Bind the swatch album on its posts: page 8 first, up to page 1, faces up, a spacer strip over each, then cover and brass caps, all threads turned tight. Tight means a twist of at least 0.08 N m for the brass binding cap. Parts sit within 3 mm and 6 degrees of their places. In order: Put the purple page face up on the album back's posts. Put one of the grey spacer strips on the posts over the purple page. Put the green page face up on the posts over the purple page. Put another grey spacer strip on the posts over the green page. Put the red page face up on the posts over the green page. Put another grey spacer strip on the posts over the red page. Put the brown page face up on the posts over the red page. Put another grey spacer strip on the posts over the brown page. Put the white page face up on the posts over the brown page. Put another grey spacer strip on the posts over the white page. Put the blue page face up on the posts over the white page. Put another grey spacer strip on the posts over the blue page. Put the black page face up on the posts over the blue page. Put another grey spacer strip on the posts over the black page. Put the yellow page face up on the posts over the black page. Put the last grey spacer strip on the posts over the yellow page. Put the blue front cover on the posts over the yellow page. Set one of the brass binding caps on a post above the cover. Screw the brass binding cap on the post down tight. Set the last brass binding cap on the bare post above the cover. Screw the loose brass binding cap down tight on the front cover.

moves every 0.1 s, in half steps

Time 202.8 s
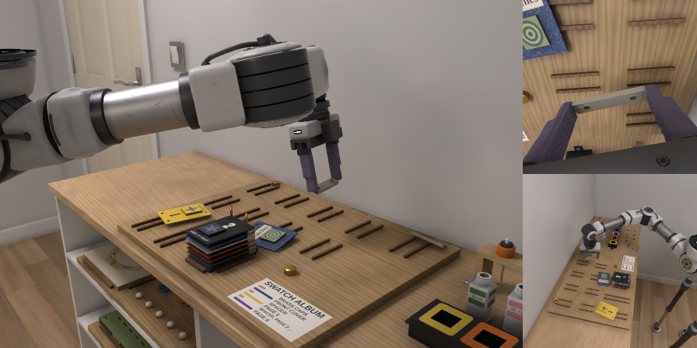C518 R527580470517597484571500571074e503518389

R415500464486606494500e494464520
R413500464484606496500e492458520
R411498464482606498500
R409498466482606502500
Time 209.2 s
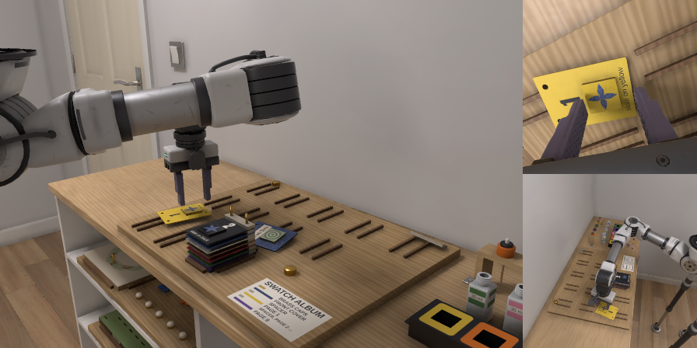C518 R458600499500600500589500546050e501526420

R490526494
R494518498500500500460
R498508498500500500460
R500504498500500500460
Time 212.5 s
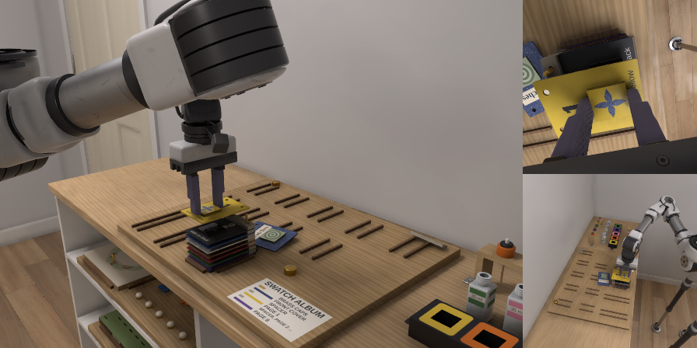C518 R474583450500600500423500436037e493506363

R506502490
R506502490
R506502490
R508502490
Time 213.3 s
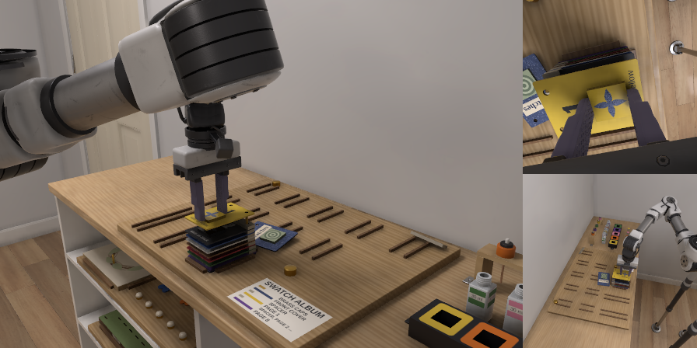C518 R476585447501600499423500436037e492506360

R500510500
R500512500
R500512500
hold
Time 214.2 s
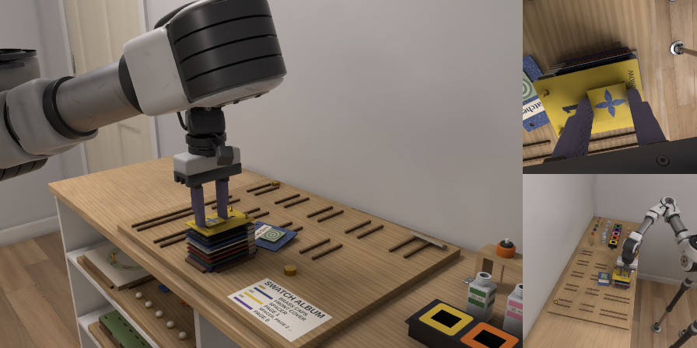C518 R476588447501600499423500436037e493507361

R500510500500500500510
R500504500500500500509
R500502500
hold
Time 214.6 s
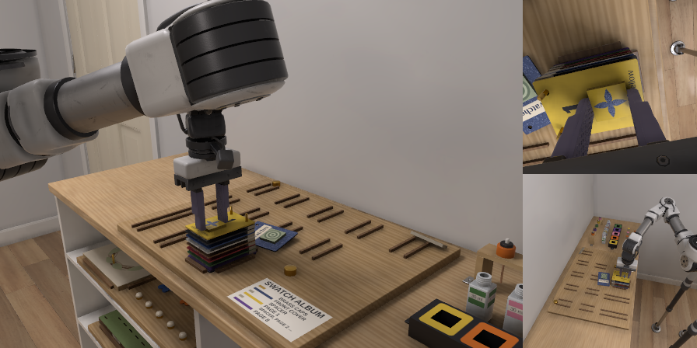C518 R476589447501600499423500436037e493508361

hold
hold
R500496500
R500482500
R502466500
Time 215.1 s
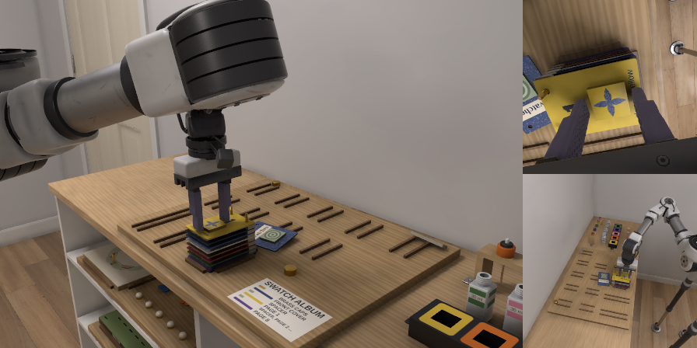C518 R476588447501600499423500436046e493507361

R510456500498496498500
R526458502498490498539
R560472505496474496500
R598490510494460494500
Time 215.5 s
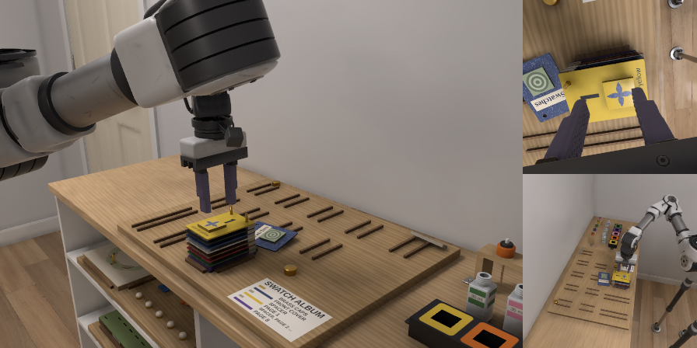C518 R481580448503600498429500430051e491504360

R626504512492448492500e514522510
R638510517492442488500e518528516
R644518517494440486500
R646524517496440486500
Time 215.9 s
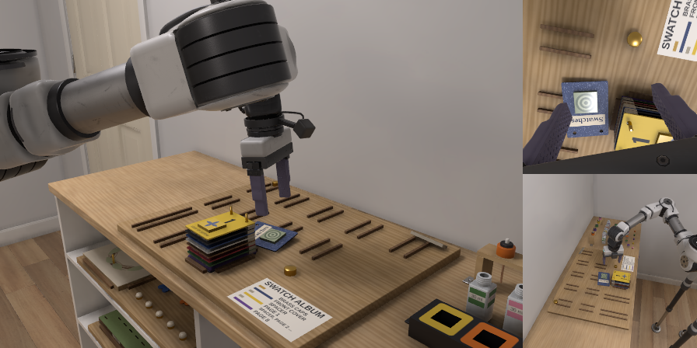C518 R508582450511599495460500408085e494509363

R646532517496440486500
R646536519498438486500
R646538521500438484500
R646538521502438484500
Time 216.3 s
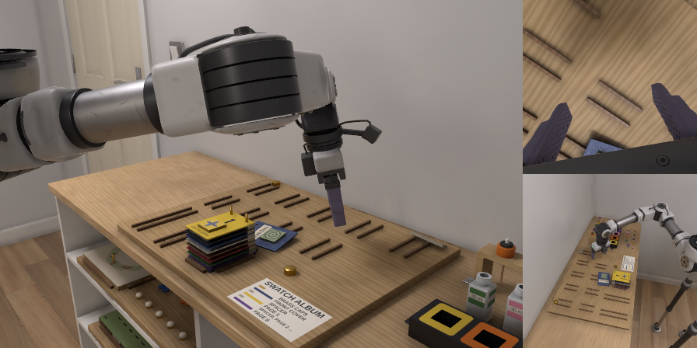C518 R537589454520598500501500400085e498517367

R644536521504440484500
R644534521504440484500
R634528521504444486500
R620520520506450488500
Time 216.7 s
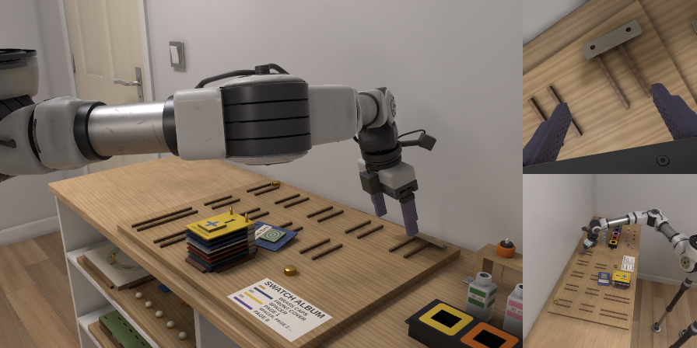C518 R565595457527596512541500409085e501527373

R584512516506464490500
R548506509504478492500
R518500504
hold
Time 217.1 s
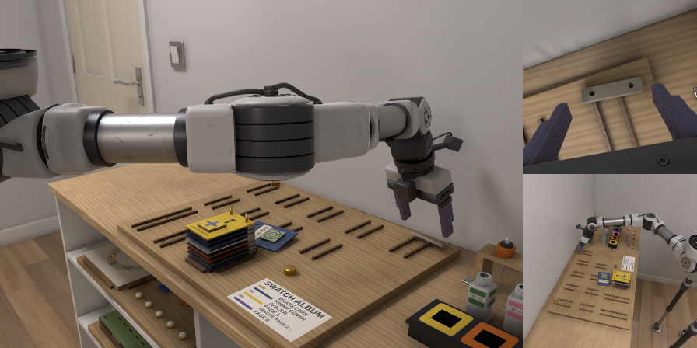C518 R576597459528594519556500417085e503532377

R500500502
hold
hold
R504510502498500500500
R508522504496500500500
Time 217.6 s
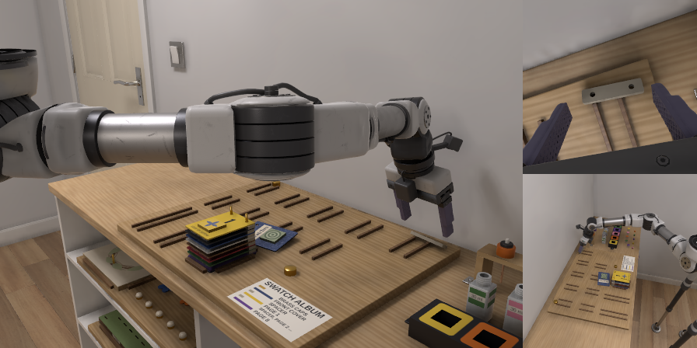C518 R577597459529594519556500417085e503532378

R510530506
R512528504496502500500
R508524504
R506518504498500500460
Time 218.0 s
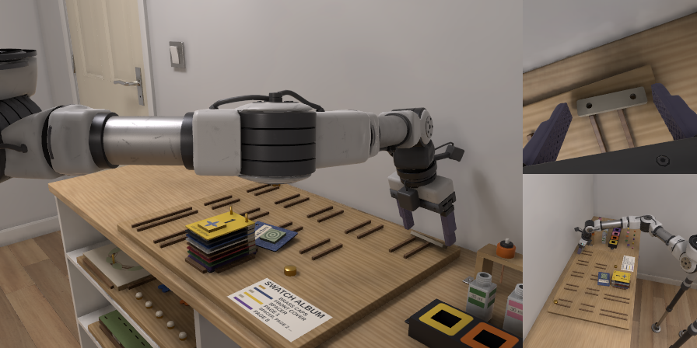C518 R579603460528594516556497417085e504534382

R502510502500500500460
R502502500500500498460
hold
hold
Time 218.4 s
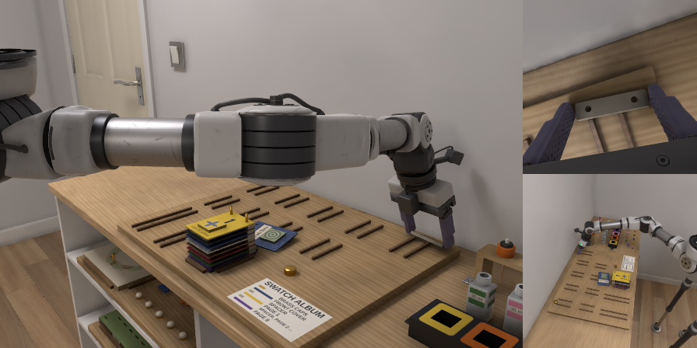C518 R579604461529594516556497417075e504535382

R500500500500500500490
R500496500500500500490
R498484500500500500490
R496468502502494500500
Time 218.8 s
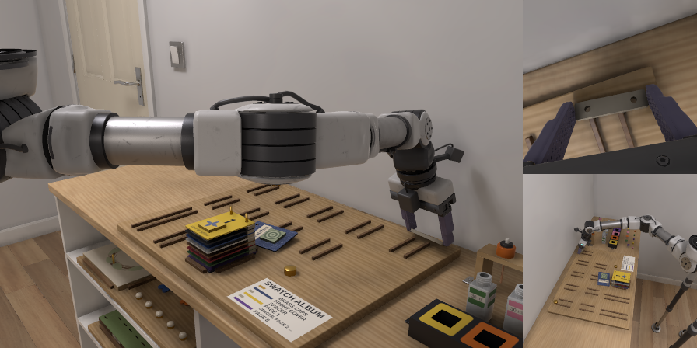C518 R579602461529594516556497417074e504534382

R480440504504478498500
R460420505506456496500
R434418509508428494500
R412434510512406494500
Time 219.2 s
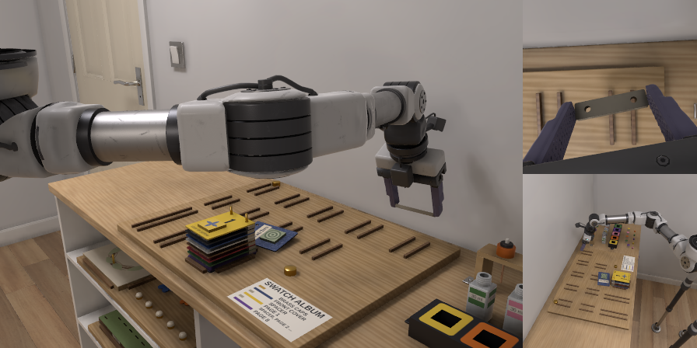C518 R569588462524592530582498443074e501529373

R400460512514394494500
R396482510516390496500
R392496510518388500500
R390500508518388504500
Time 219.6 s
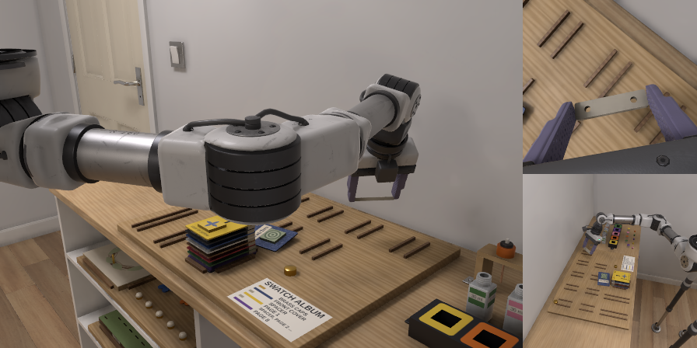C518 R548584464495587548599498514074e498536362

R390500504516388508500
R390498502514388512500
R390498498512388514500
R390500494510388516500
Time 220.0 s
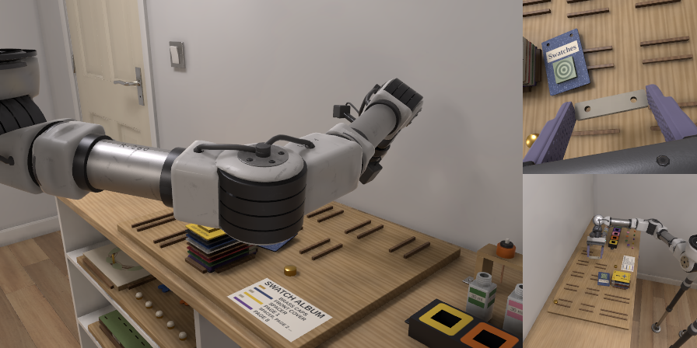C518 R527583464455581537562499579074e499544367

R392500490508388518500
R394500488504388518500e521468576
R398500486500388518500
R404498484496390518500
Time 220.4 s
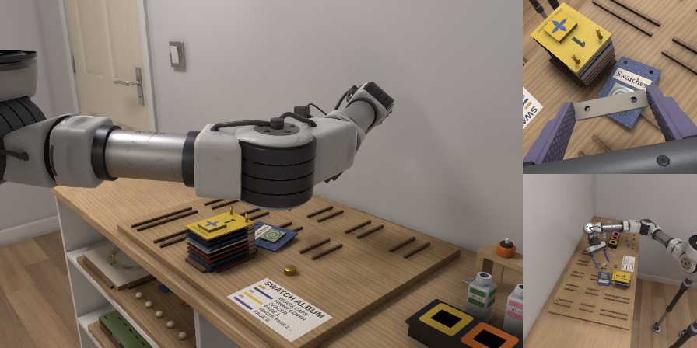C518 R506583461433574493490499599074e503541382

R412498486494398518500
R426498487492410514500e498344600
R450498489494436510500e490334582
R474496490496462504500e485380558
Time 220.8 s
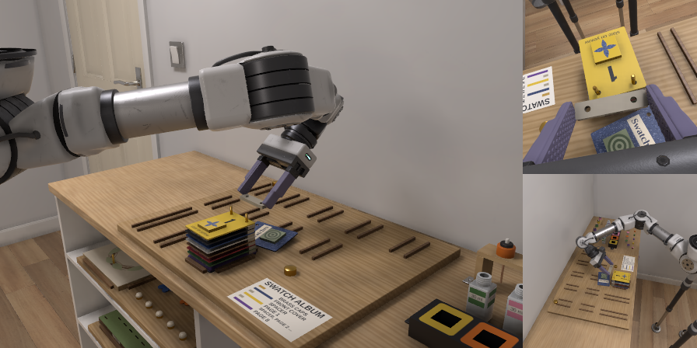C518 R493582459441567455439500579074e504522399

Re492460526
R500500500500496502500
hold
hold
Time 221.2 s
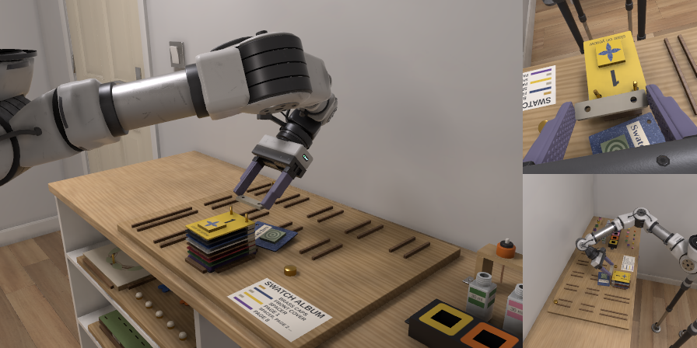C518 R492582459443567452436500577074e503518402

hold
R496494498
R490490494
R478492490
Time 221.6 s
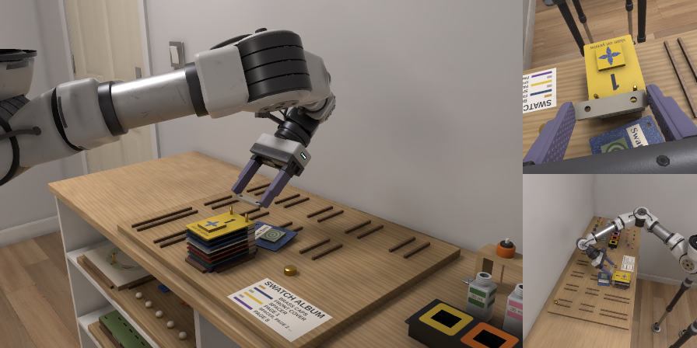C518 R491581458443567452436500577074e503517402

R470500487
R474510490
R484516494
R492512496
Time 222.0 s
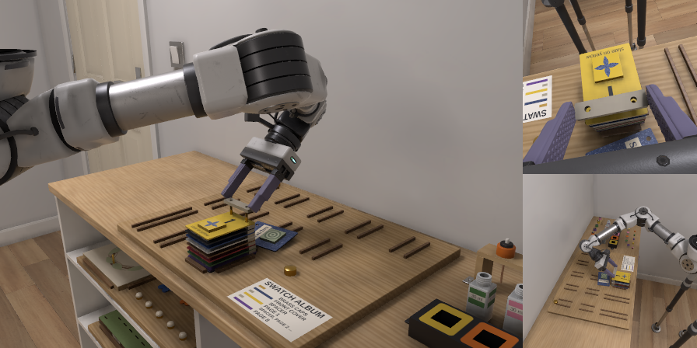C518 R486583456443567452436500577074e503517399

hold
R500500500
hold
hold
R500502500
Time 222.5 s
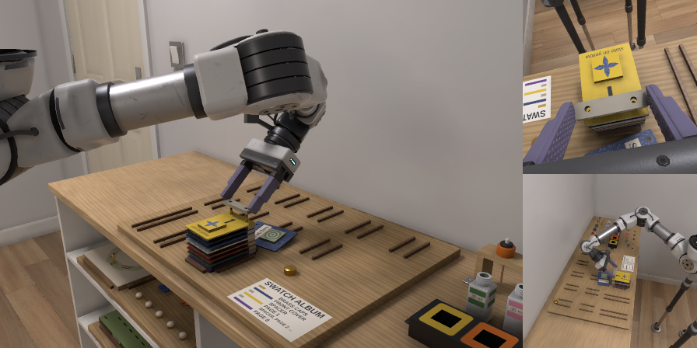C518 R486583456443567453436500577074e503517399

R500506500
R500510500
R500512500
R500512500
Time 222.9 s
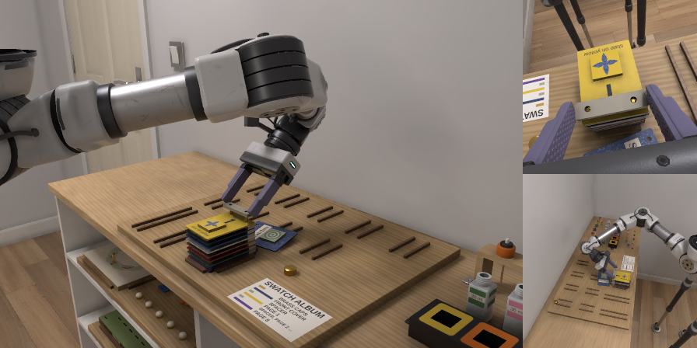C518 R486585456443567453436500577074e503518399

R500512500
R500512500e500500504
R500510500
hold
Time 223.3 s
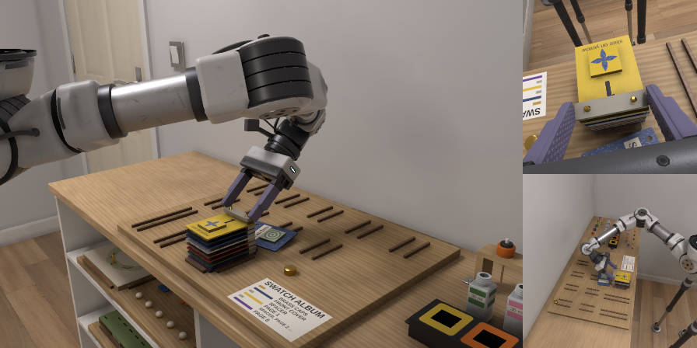C518 R486587456443567452436500577074e503519400

hold
hold
R500504500
R500508500500500500510
R500506500500500500509
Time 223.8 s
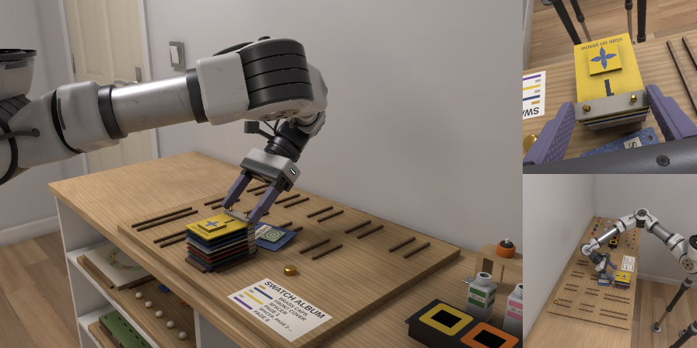C518 R486588456443567452436500577074e503519400

hold
hold
R500496500
R500480500
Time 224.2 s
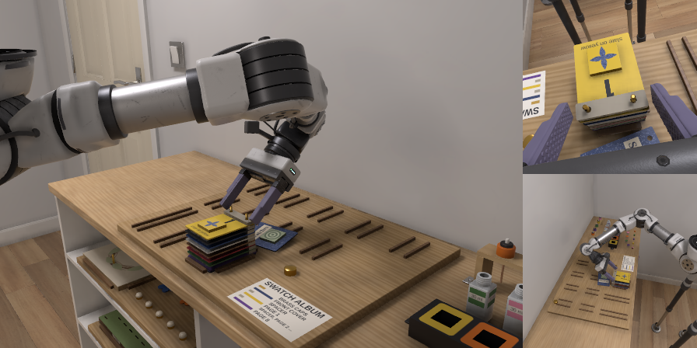C518 R486588456443567452436500577083e503519400

R500462500500500498500
R502452500502498496500
R508456500506498492500
R518480504516496482500e490460480
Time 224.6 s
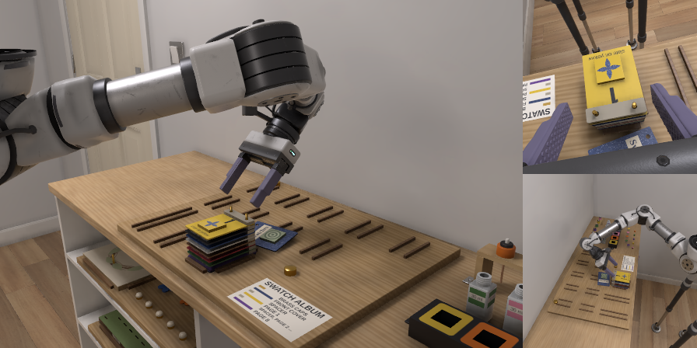C518 R487579457446571454435500576083e502514398

R530508509527492470500e491464470
R536532511535488461500e491472458
R542546513539488459467e493482448
R542554513543488459500
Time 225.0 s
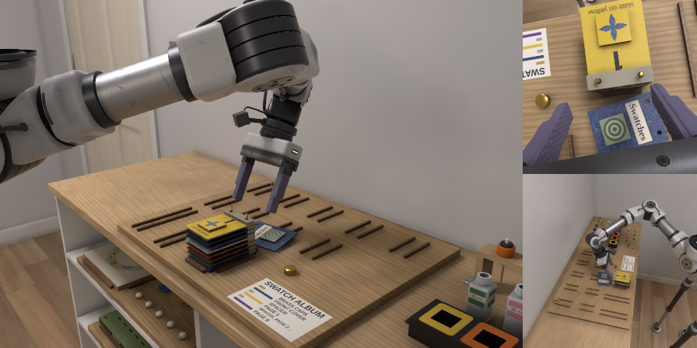C518 R495586459470591471430500571083e500508390

R542554515543488459500
R540548515541488461500
R536538515537490467500
R524524510528494477500
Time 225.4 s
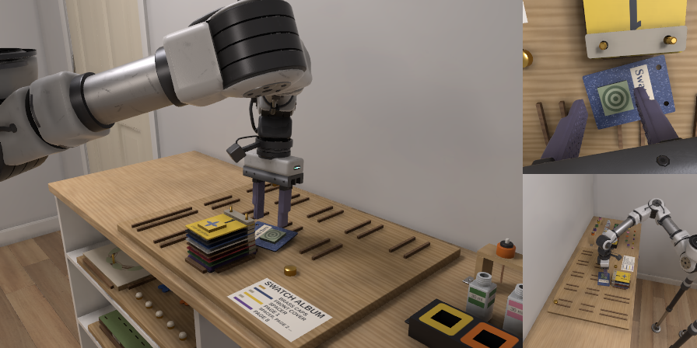C518 R503595462496600495425500566050e499508379

R512512506516496486500
hold
hold
hold
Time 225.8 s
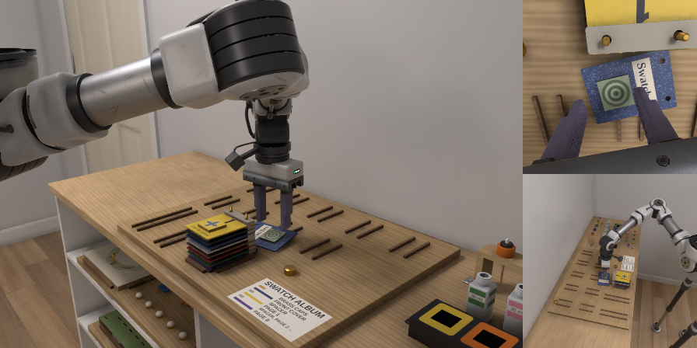C518 R503596462500600500424500565050e498508376

R500512504506500494500
R498524508510498488500
R498532510512496486500
R498530510510498488500
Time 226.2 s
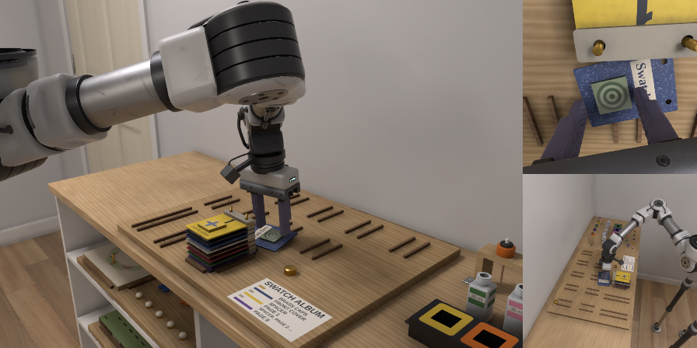C518 R503601464508600506423502563050e498509375

R500526506506498492500
R500518504504500496460
R500510502502500498460
R500504500500500500460
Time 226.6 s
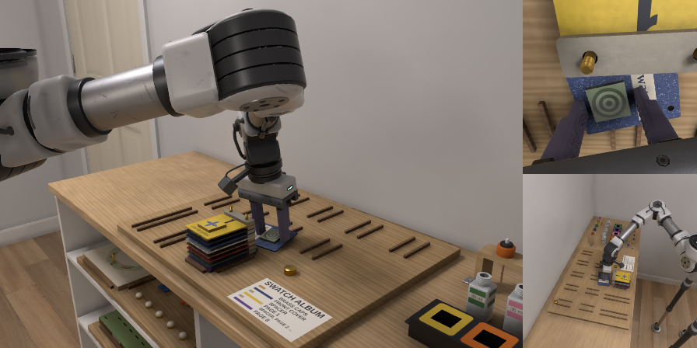C518 R503604464510599509423502564045e499511375

hold
R500500500500500500462
hold
R500498500
R500488500
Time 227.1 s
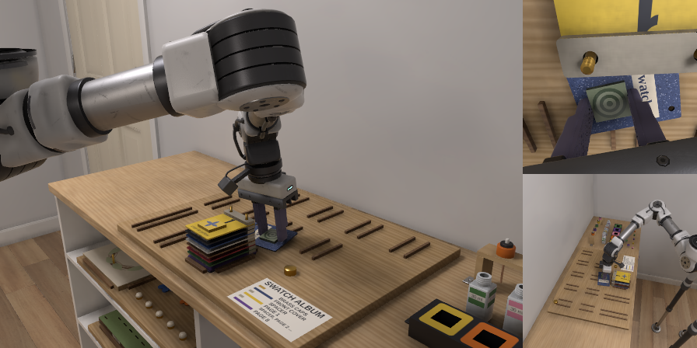C518 R503604464510599509423503563037e499511375

R500472500
R500438500e490482486
R498406498500506500500e486482474
R488388490498524502500e489492470
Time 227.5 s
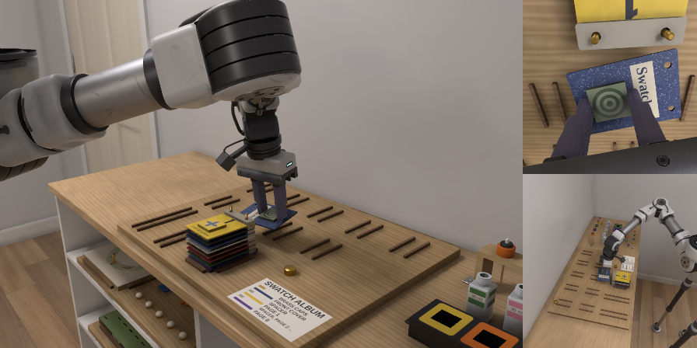C518 R503590464511599508425502566037e497508372

R476394482498546502500e488490476
R460426473496574506500e494498482
R449462465496598508500e492488488
R441488461498610508500e498508486
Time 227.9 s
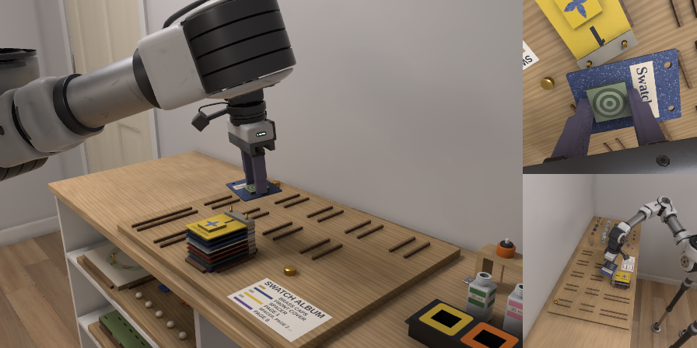C518 R494576458509600501470502595037e495506368

R439498459500612508500e494508480
R437506461502612508500
R439514463504612508500
R441526465504606508500e489500472
